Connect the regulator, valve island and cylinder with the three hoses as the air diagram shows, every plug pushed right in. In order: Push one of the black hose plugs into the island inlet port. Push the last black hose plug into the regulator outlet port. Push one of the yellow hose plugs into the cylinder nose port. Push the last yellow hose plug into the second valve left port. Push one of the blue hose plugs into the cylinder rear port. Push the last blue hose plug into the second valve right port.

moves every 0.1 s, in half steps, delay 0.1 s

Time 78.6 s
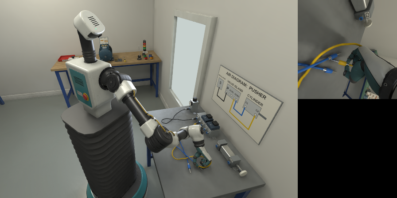C533 R572712386460578453591528470000t517534607i519554608m506545563r490543556l478542551e509631372

R512494505508528473500
R512494503510528475500
R512494503510530473500
R512494503510530473500
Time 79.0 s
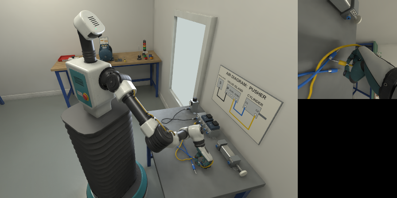C533 R575712387467588465587514453000t517534607i519554608m506545563r490543556l478542551e510630371

R512494503510530473500
R514494503510530475500
R514494503510530475500
R512496503512530473500
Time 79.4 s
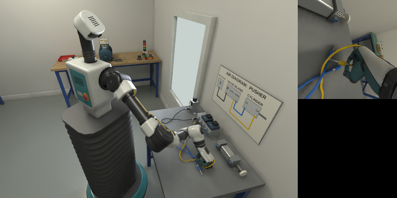C533 R578712388478595477577503437000t517534607i519554608m506545563r490543556l478542551e510629370

R512496503512530473500
R512496501512530473500
R512496501512530473500
R512498501512530473500
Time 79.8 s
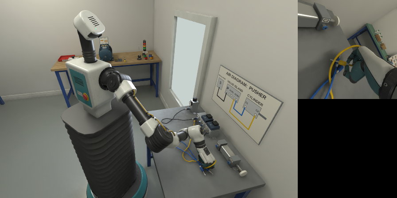C533 R582712388492599488562496422000t517534607i519554608m506545563r490543556l478542551e509630370

R514498503514530473500
R516500503514530475500
R518500503516528475500
R522502505516528475500
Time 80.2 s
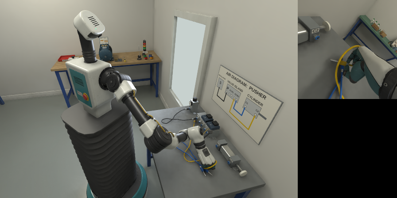C533 R585712389509600497544494410000t517534607i519554608m506545563r490543556l478542551e508632371

R528504506519526477500
R545512511515522481500
R557518514509514487500
R557518518t502509496
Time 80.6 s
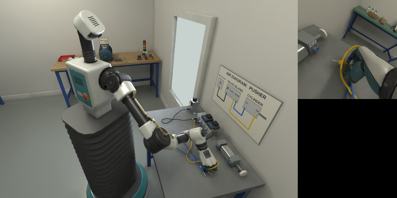C533 R592714390525597505526499404000t517534607i519554608m506545563r490543556l478542551e507637375

R549508517t502510495i502491495
R529502510t502512494i502490494
Rt502511495i501491495
Rt502508496i500493496
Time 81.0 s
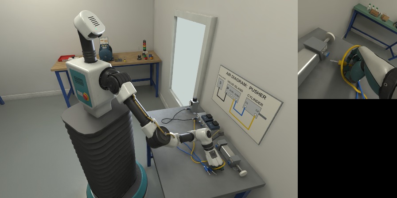C533 R603717392527596506524500403000t517535607i521554608m506545563r490543556l478542551e510646388

hold
hold
hold
hold
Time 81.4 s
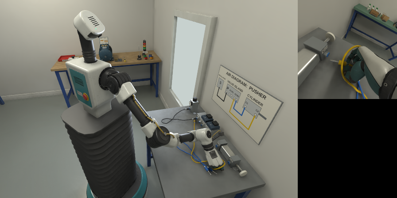C533 R602717392527596506524500403000t517535607i520554608m506545563r490543556l478542551e510646388

R498494502
hold
hold
hold
R500496500502508498500
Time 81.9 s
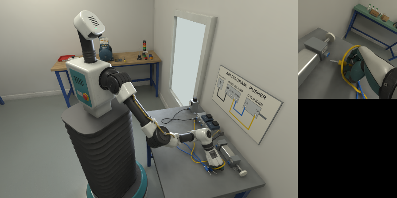C533 R602717392527596506524500403000t517535607i520554608m506545563r490543556l478542551e510646388

R500496502502516496500
R500496502502522494500
R502498502501524492500
R502498502502520494500
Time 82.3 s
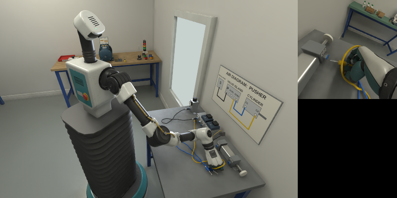C533 R603717392531595504513500401000t517535607i520554608m506545563r490543556l478542551e510647390

R500498504502514496500
R500496502500508498500
R498496500
hold
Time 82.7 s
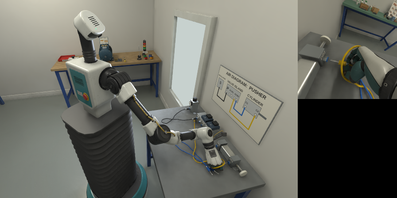C533 R604717392533594502504501400000t517535607i520554608m506545563r490543556l478542551e511649394

hold
hold
hold
hold
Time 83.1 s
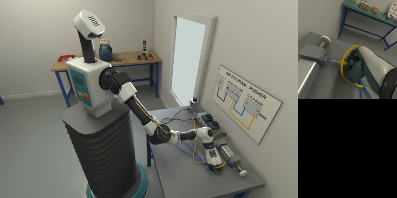C533 R604717392533594502504501400000t517535607i520554608m506545563r490543556l478542551e511649394

R500496502
R502496502
R504496504
R506496504
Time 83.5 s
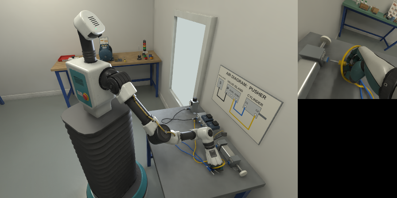C533 R604717392533594502504501400000t517535607i520554608m506545563r490543556l478542551e511649395

R508496503
R508496503
R508496503
R506496504
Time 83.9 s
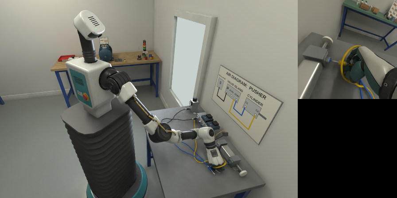C533 R606717393533594502504501400000t517535607i520554608m506545563r490543556l478542551e513649398

hold
hold
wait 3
R498496500
hold
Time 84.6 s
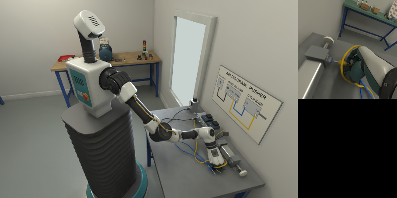C533 R607717393533594502504501400000t517535607i520554608m506545563r490543556l478542551e513649399

hold
hold
R502494502t502510495i501491495
R506494504t502511494i501491494
R510492507i500490494
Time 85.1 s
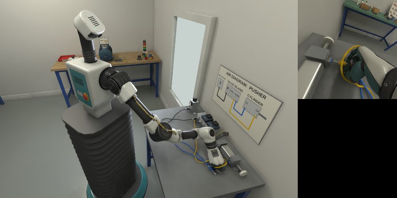C533 R607717393533594502504501400000t517535607i521554609m506545563r490543556l478542551e513649399

R513492509t502511494
R517490511t502513494i498488492
R517492509t504515492i502485490
R519492511t505516491i504484489
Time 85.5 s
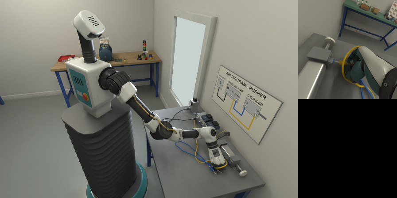C533 R609717393533594502504500400000t514536606i519554608m506545563r490543556l478542551e515649403

R521490511t505518490i504482488
R521486511t505519488i504481486
R523482513t506519489
R527478514
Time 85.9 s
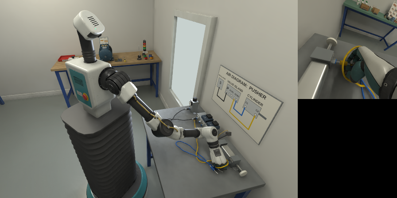C533 R611717394532595501503500400000t514537605i519554608m506545563r490543556l478542551e517649407

R529478516500498498500
R531478516
hold
R529478516
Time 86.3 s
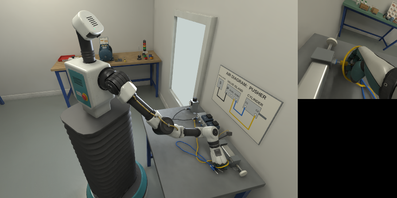C533 R611717394532595501502500400000t513538605i519555608m506545563r490543556l478542551e518648410

R531478516
hold
R531478516
R527482514
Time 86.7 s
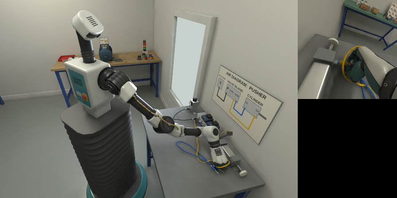C533 R612717394532595501502500400000t513538605i519555609m506545563r490543556l478542551e519648412

R525484512
R521484511
R521486511
hold
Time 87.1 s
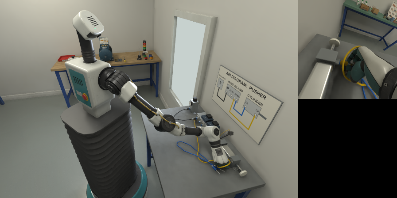C533 R614717395532595501502500400000t513538605i519555608m506545563r490543556l478542551e521647414

hold
hold
R512488507
R504490506
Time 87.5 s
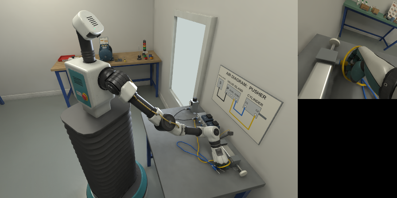C533 R614717394532595501502500400000t513538605i519555608m506545563r490543556l478542551e521647415

R500492504t506512493i503487491m500500502r500499502l500499501
R498494502t504501499i500500497m500499504r500498506l501498506
Rt504492502i499509500m500499509r500499506l501498505
R496490504t504491502i499511500m500499506r500499508l501499507
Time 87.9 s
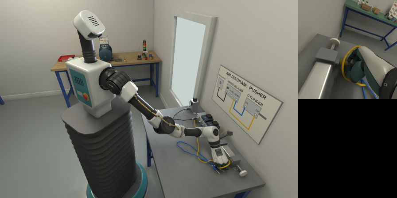C533 R613718395533594501504500400000t515537605i519556607m506544566r490541560l479540554e519648411

R496480502t504491502i499510500r500499506
R492470501t502494501i500504500m500500502l500500502
R492462499m500500504l500500501
R492458499t499500500
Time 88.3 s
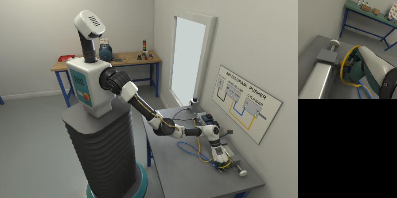C533 R613714395533594501504500400013t519527607i518566607m506543571r490540566l479539559e518648407

R492454499t499508497i500495498m499500500r500500498l500500499
R492448499t500514495i501490496m500500497r500500497l501500497
R492444499t501514494i502488494
R490442499t501508497i501493497m500500497r500500497l501501497
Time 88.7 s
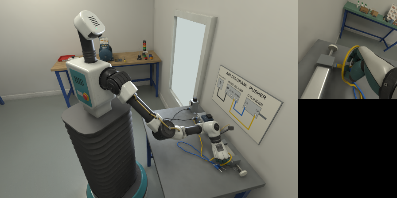C533 R612706394533594502504500400000t518536603i519559605m506543571r490540564l479539557e517646399

R490444499t499490504i498509504m500500503r500500502l500500502
R490452499i498514507m500500502r500500502l500500502
R494468498i498514506m500500502l500499503
Ri499509503m500500502r500500501
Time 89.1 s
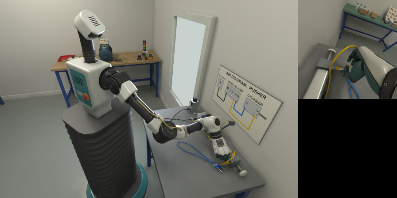C533 R610697394533594502504501400008t518531606i518564608m506543573r490540565l479539558e518640390

hold
Ri499503500
Ri499501499
Ri500500499
